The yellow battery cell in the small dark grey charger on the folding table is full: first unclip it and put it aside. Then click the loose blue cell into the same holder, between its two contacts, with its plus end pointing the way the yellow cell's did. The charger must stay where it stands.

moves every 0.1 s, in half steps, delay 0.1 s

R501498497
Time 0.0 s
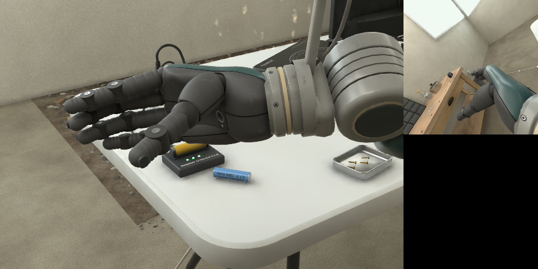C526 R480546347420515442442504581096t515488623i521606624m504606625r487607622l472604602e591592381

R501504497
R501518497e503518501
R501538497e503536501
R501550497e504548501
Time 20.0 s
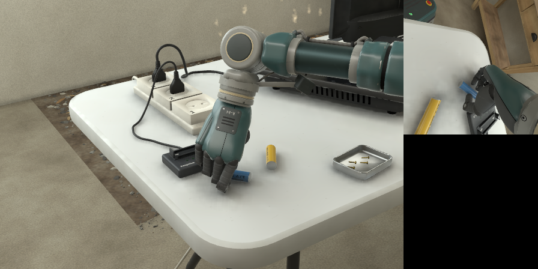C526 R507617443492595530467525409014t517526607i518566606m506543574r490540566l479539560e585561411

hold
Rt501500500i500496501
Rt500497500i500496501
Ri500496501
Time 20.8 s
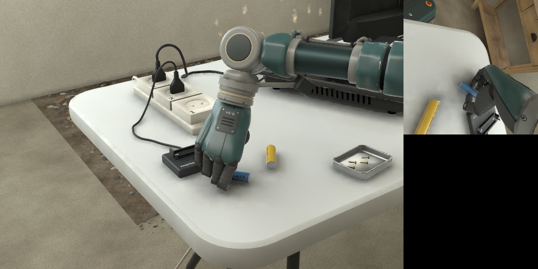C526 R507617443492595529467525409009t517527607i518558608m506543574r490540566l479539560e585561411

Ri500495500
Ri500495500
Rt501505498i501497498
Rt501514494i502490493m501500497r500500498l500500498
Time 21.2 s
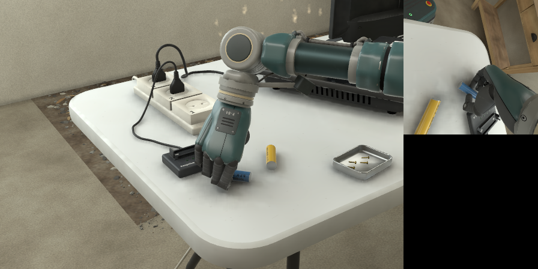C526 R507617443492595529467525409007t517527607i519555608m506543574r490540566l479539560e585561411

Rt502521490i504484488r500500497
Rt502521488i504480485m500500497r500500497l501500497
Ri505479485m500500497r500500497
R504508499m500500497r500500497l501501498
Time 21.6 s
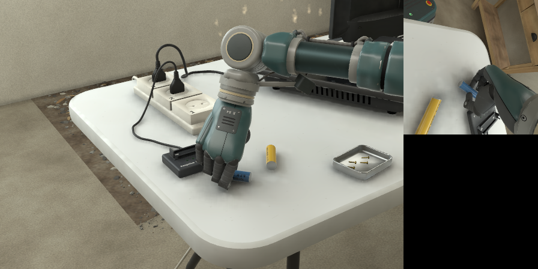C526 R507617444492595530467526409005t518530608i519557608m506543571r490540562l479539556e585561412

Rm500500497r500500497l500500498
hold
R503506497m500500497r500501497l500500498
R502486499500504500500
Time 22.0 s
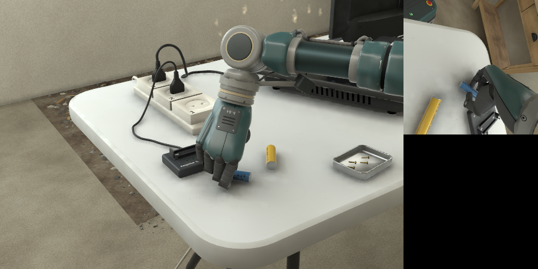C526 R507616444492595530467526409005t517531608i518558609m506544567r490540559l479540554e585561412

R500464500500508500500m500500497r500501498l500501498
R497444505498520501500t501517488i505479484m500500497r500501498l500501498
R496442506496532501500t499513491i504483488l500501498
R493452511497540503500t498508493i503487491m500501498r499501498l500501498
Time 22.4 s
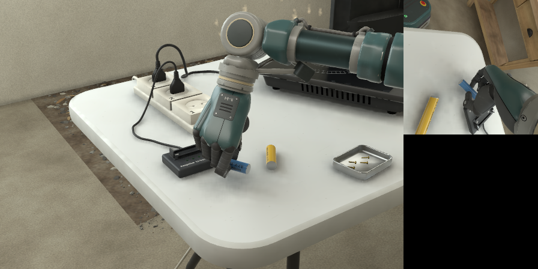C526 R507608445496596529456524414005t519531608i518558609m506544563r490542557l478541552e586558413

R493468511497542503500t498507494i503488492r499501499
R493476511497542503500m500501499r499501499
R491482511495540504500r500501500
R491486511497540505500
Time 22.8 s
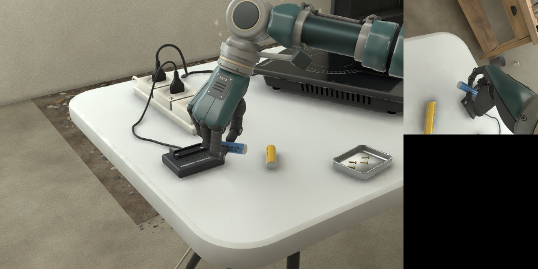C526 R505603447502596527432521429004t517532607i526557609m506545562r490543555l478542550e588557414

R493488511497540505500
R495490510497542505500e513496506
R493492511497542505500e506494506
R493492511499540504500t502506495
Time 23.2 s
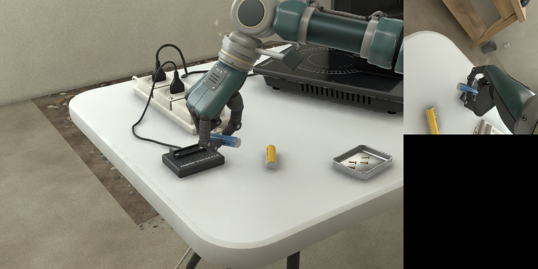C526 R503601450506597524414517452004t517532607i526557609m506545562r490543556l478542550e591557415

R493494511499540504500
R493496511497540505500
R492496509497540505500
R493496511499540504500
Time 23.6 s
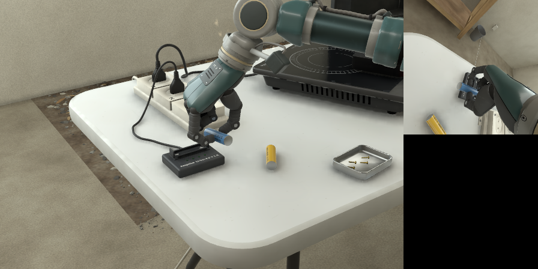C526 R502601453510598520404514477004t517532608i526557609m506545562r490543556l478542550e592557415

R493498511501540504500t503506495i495488492m500500501
R493498511502540506500
R493498511500542506500
R495498510500542506500
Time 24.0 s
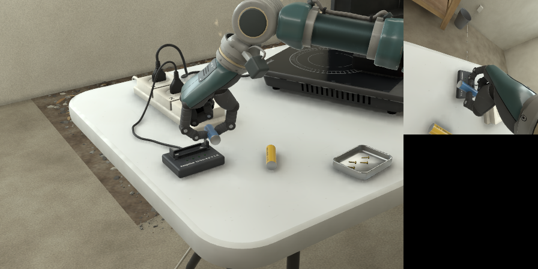C526 R500601455512598517401511505005t519532608i524557609m506545563r490543556l478542550e593557416

R494498508501540504500
R494498508501540504500
R492498509502540506500
R493500511502540506500
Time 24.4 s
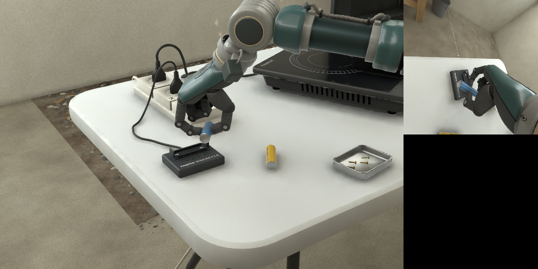C526 R498601458513598514407507537005t519532607i524557609m506545563r490543556l478542550e592557415

R492500509501540504500
R492500509503542503500
R493498511504542505500t503506495i497487491e475496494
R493500511504540505500
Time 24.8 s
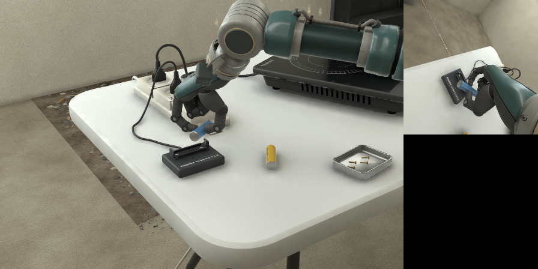C526 R497601460514598511419504559005t519532607i523558609m506545563r490543556l478542550e589558414

R493500511503540503500
R492504509503540503500i501488492
R494504506503540503500
R496508506505534503500t499506495i502489493
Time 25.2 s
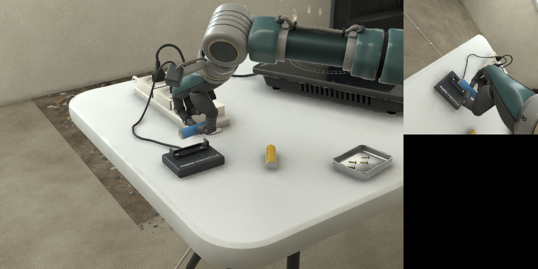C526 R495603463514599509441501581005t522531607i519558609m506545563r490543556l478542550e583558411

R497508503504524501500
R498506501503512501500t498506495
hold
R502498499500500500500
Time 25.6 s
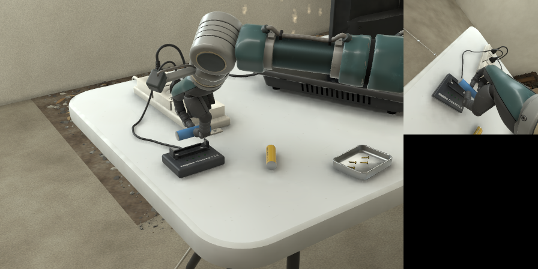C526 R494604463514599509448500585005t522531607i519558609m506545563r490543556l478542550e580558410

hold
hold
hold
R501502497504496494500
R499506496508494487500
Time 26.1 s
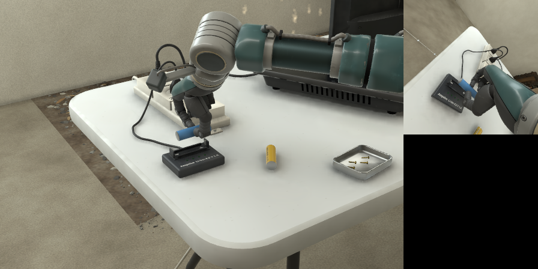C526 R494604464515598509448500585005t522531607i519558609m506545563r490543556l478542550e579558409

R496510493512494479500
R493508492512498479500t498506496i502488493
R494506494510500484500
R496504495507500489500
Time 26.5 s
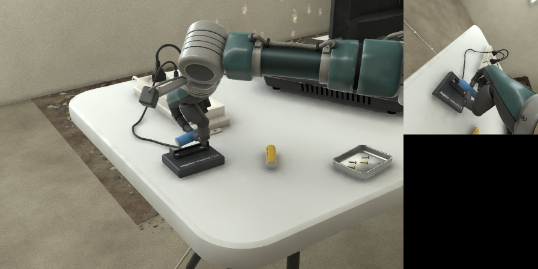C526 R493606463528594518445501584005t520532607i523558609m506545563r490543556l478542550e572558406

R496504493503498495500
R491502490501496502500i498487492
R493502492493496511500
R499504496489496518500
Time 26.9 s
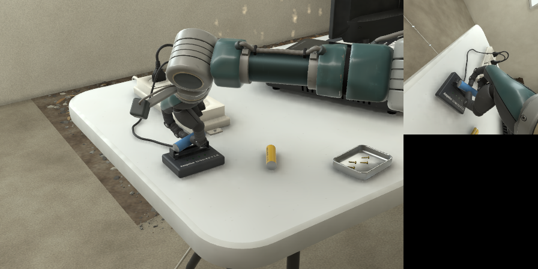C526 R492607462529594519444501583005t520531608i519558609m506545563r490543556l478542550e571559405

R504504499487498523500t499506495i503488493
R501506497488498521500
R501506496492498513500
R501510496i497487492
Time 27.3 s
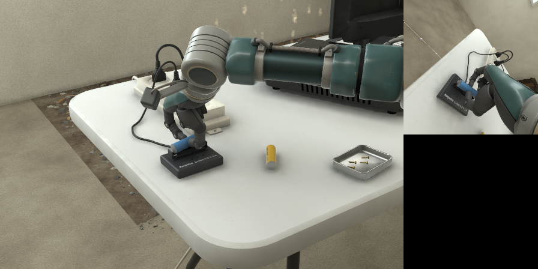C526 R491609462515598511442500582005t520531607i525558609m506545563r490543556l478542550e577560408

R501514496t500508495i497485490
R503520497t500510494i497484488
R508526499499504498500t501513492i498482487
R514528504499508498500t504514491i503480486
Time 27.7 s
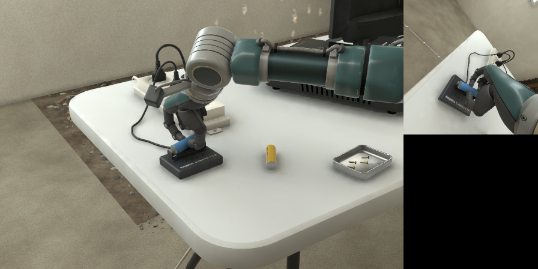C526 R490609461513599510442499582005t516532607i519559608m506545563r490543556l478542550e577561408

R514528504t505516490
Rt503518489i504478486
R509516501
R507516502t501517491i504479487
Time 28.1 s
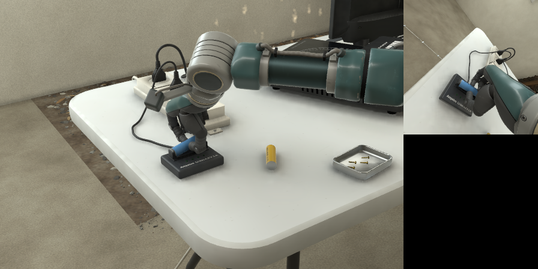C526 R491611462513599510444499583004t519533605i519558607m506545563r490543556l478542550e577562407

hold
hold
R504506499
R503496497
R501490496
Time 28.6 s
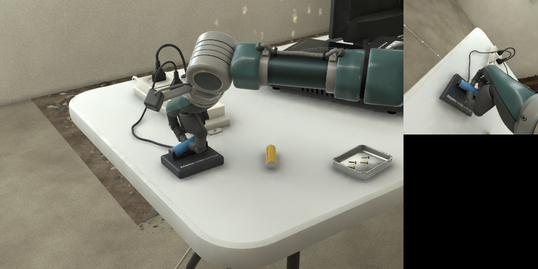C526 R491611462514599509445500583004t519533606i519558608m506545563r490543556l478542550e577561407

R503484495
Rt501516490i504480486
R503488495t500511493i503483490m500501499r500501499l500501500
R501496497t499507496i502487493m500501498
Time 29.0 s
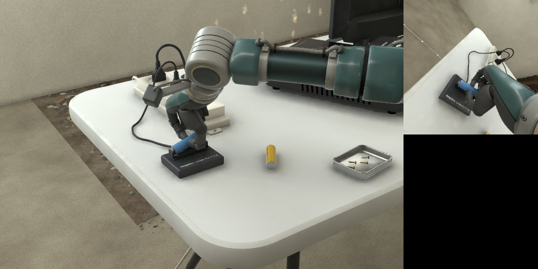C526 R492609462514599510445500583004t519533606i519558608m506545563r490543555l478542550e577561408

Rt500505496i502488493m500500499
hold
R501496497500502500500
R501492497499506503500
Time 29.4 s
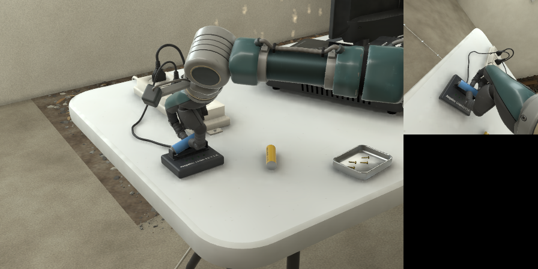C526 R491609462514599509445500584005t519532607i518559609m506545562r490544555l478543550e577561408

R501492497494506508500
R501498497490502516500
R502504499488500521500
R501506497488498521500e525504513
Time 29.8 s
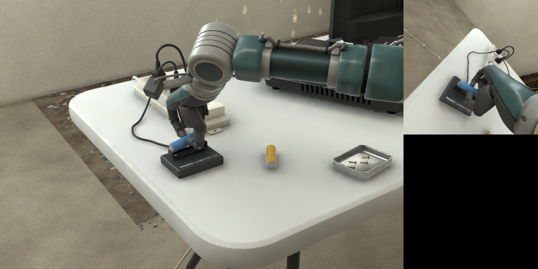C526 R491609461506600503447500585005t519532607i518559609m506545562r490544555l478543550e580561409

R501504497489498518500
R501504497490498516500
R501504496493498511500
R501506496
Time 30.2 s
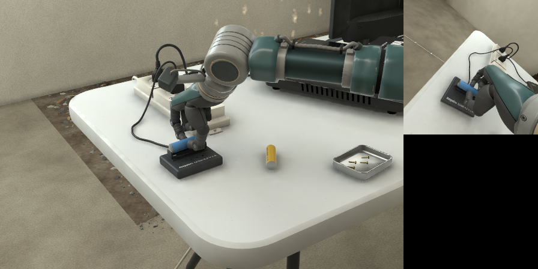C526 R490610461495600497446500584005t519532607i518559609m506545562r490544555l478543550e584562411

R501506496
hold
Rt499507496i503487492m500500501r500500501l501499501
Rt499509494i503485490
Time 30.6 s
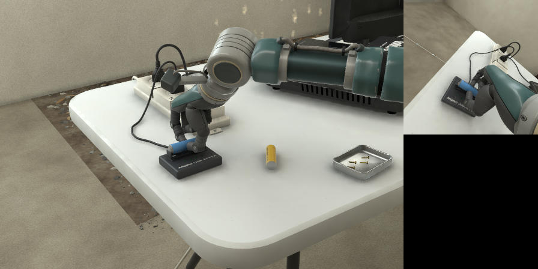C526 R490611461494600496446500584005t519532606i521558609m506545562r490544555l478542550e584562411

Rt499511493i501483489
Rt500514492i499482488
R504500499t502515491i502479486
R504500499500500500500t503517489i504478483
